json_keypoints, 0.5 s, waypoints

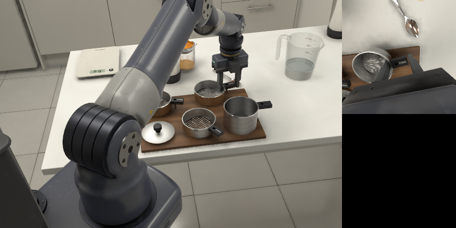R 688 37 50, -1 0 -100, 75 -67 0, 50. Base. Camera -249 -374 769, 63 45 -64, 54 -84 -6
{"arm": {"points": [689.3, 37.3, 169.9, 662.1, 60.2, 50.0, 714.6, 13.3, 49.8]}, "base": [0.0, 0.0, 0.000]}

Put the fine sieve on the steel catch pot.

{"arm": {"points": [688.5, 37.1, 178.4, 667.5, 55.1, 58.4, 708.9, 18.2, 58.4]}}
